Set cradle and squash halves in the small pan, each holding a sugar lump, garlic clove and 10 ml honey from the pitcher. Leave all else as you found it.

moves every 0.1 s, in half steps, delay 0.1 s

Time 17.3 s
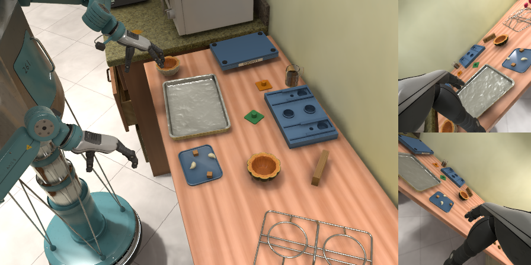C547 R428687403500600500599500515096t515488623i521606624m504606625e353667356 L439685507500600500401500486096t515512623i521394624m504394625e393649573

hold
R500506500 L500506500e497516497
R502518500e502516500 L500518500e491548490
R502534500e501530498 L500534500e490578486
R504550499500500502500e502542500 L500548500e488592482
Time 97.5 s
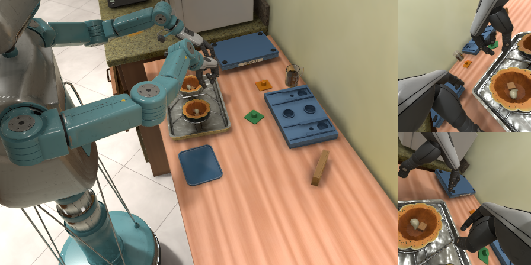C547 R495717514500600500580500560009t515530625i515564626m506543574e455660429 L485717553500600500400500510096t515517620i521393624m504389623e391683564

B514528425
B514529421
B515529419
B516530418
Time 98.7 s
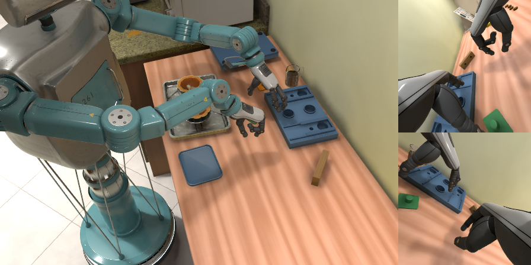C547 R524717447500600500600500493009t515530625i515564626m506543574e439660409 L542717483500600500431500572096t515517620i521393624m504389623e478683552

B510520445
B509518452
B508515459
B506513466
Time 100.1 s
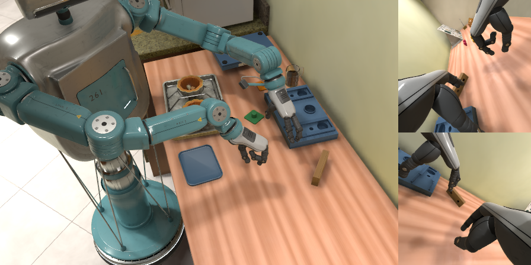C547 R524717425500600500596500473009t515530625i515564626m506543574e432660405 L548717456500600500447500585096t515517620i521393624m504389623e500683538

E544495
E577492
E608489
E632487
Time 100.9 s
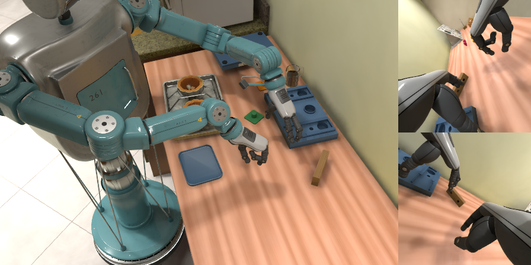C547 R524717425500600500596500473009t515530625i515564626m506543574e432660405 L548717456500600500447500585096t515517620i521393624m504389623e500683538

E600490
E565493
hold
hold
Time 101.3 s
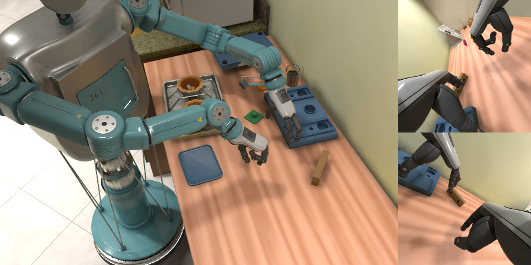C547 R524717425500600500596500473009t515530625i515564626m506543574e432660405 L548717456500600500447500585096t515517620i521393624m504389623e500683538

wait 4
Li501495497
hold
Lt500499501i500497498m500501500
Lt500497502i500499500m500503501
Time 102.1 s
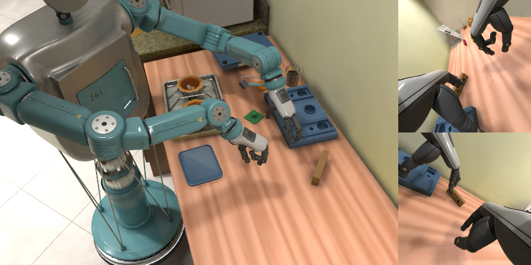C547 R524717425500600500596500473009t515530625i515564626m506543574e432660405 L548717456500600500447500585096t515517620i521392623m504389623e500683538

Lt500495503i500502501m500504502
Lm500504502
hold
hold
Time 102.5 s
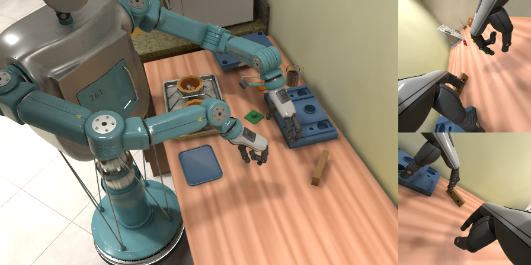C547 R524717425500600500596500473009t515530625i515564626m506543574e432660405 L548717456500600500447500585096t515512623i521394624m504393625e500683538

hold
L501500502t500497501m500502500
L504500516t500490501i500506501m500507500
L509498534500498500500t500485501i500511501m500512500
L516498561499496502500t500487500i500512500m500513500
L524498584499494502500t500499500i500502500m500502500
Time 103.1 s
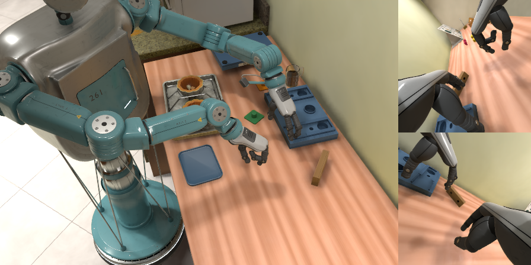C547 R524717425500600500596500473009t515530625i515564626m506543574e432660405 L549717461500600500447500585083t515500625i521403625m504402625e499683543

L526498599499494502500t500489501i500508501m500505501
L529496604498494501500t500498500i500505500m500504500
L528496606498494501500t500490500i500507500m500504500
L528496606499492502500t501484499i500510500m500506500
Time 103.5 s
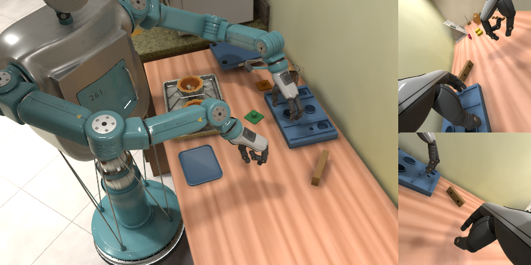C547 R524717425500600500596500473009t515530625i515564626m506543574e432660405 L555716481499600499443500582068t515493625i521411626m504409625e497680558

L528498606499492502500t500503500i500499500m500501500
L530498606499494502500
L530498606499494502500m500499500
L530496606499494502500
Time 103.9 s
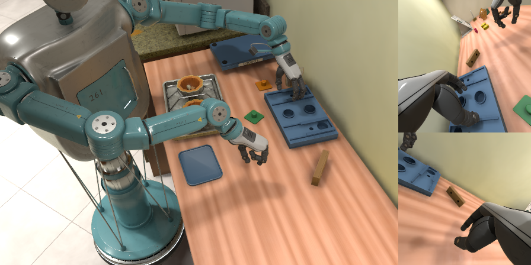C547 R524717425500600500596500473009t515530625i515564626m506543574e432660405 L561715504498600498439500579067t515493625i521412626m504411625e493675571

L528496606499492502500
L528498606499492502500
L527498601500494500500
L524498592500494500500
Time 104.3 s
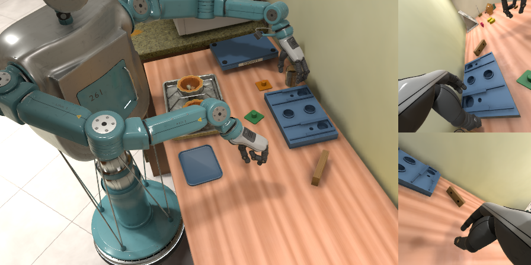C547 R524717425500600500596500473009t515530625i515564626m506543574e432660405 L567715525497600497435500576070t515495625i521411626m504411625e490670578

L519498572
L513498549501496502500
L506500524
L502500507500500500500
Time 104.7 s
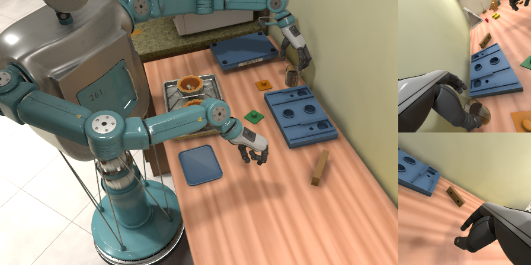C547 R524717425500600500596500473009t515530625i515564626m506543574e432660405 L570714539496600496433500574070t515495625i521411626m504411625e489668579

hold
hold
L506510502t500499500i500502500m500503500
L512524503t500497500i500504500m500504500
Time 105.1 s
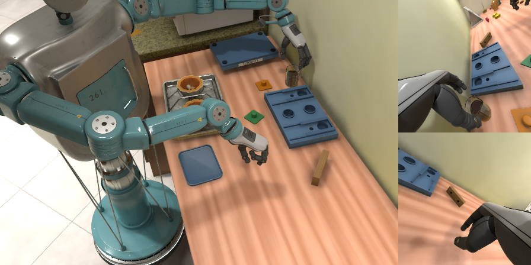C547 R524717425500600500596500473009t515530625i515564626m506543574e432660405 L570714539496600496433500574070t515495625i521411626m504411625e490669579

L510540503
L504552501
L500556500t500498500i500502500m500501500
L498554499t500490500i500507500m500504500
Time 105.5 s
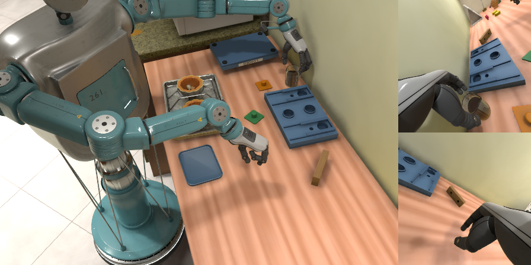C547 R524717425500600500596500473009t515530625i515564626m506543574e432660405 L572723540496600496433500574064t515493625i521415626m504414625e490673575

L498542499t500502500i500500499m500501500
L499530498t500501500i500498500m500499500
L500514500m500498500
L500506500
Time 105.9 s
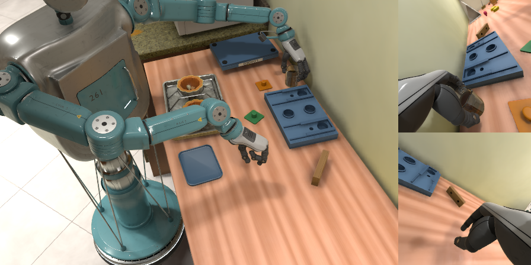C547 R524717425500600500596500473009t515530625i515564626m506543574e432660405 L572731540496600496433500574061t515491625i521415625m504415625e490676574

hold
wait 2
Lt500497500i500505500m500505500
hold
Lm500505500
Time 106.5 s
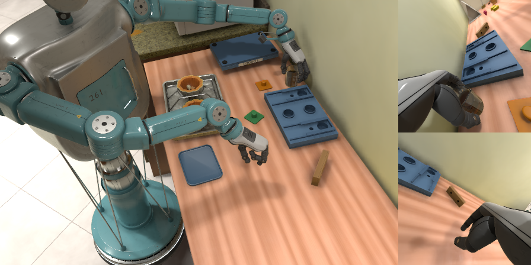C547 R524717425500600500596500473009t515530625i515564626m506543574e432660405 L572731540496600496433500574058t515490625i521417626m504417625e490676574

Lt500497500i500505500m500505500
Li500505500m500505500
Lt500497500i500505500m500505500
Lt500497500i500505500m500505500
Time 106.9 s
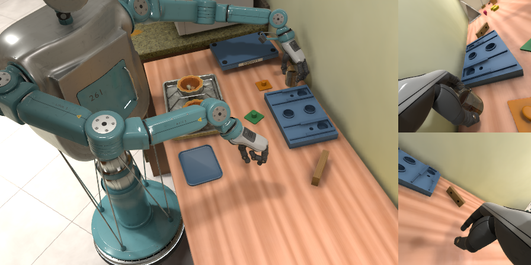C547 R524717425500600500596500473009t515530625i515564626m506543574e432660405 L572731540496600496433500574049t516487625i521423626m504423625e490676574

Lt499496500i500506500m500505500
Lt499501500i500506500m500501500
Lt500493499i500504499m500502499
Lt502480496i500510497m500505498
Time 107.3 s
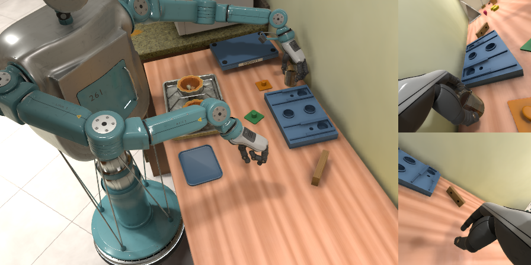C547 R524717425500600500596500473009t515530625i515564626m506543574e432660405 L572731540496600496433500574046t515488625i521427626m504426626e490676574

Lt503467492i499517495m500509497
Lt503467492i499520495m500511497
Lt502467491i499522494m500513496
hold
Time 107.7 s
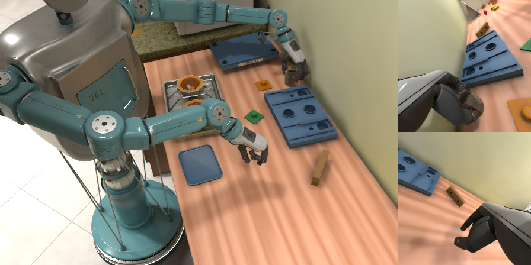C547 R524717425500600500596500473009t515530625i515564626m506543574e432660405 L572731540496600496433500574042t516484624i521427625m504427625e490676574

hold
L494484498
L488468497e493476525
L483448495
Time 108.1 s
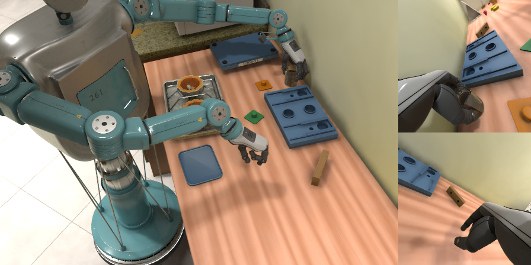C547 R524717425500600500596500473009t515530625i515564626m506543574e432660405 L571730539496600496433500574042t516484624i521428625m503427625e489674576

L477434493
L473428492
L473432494
L478444496
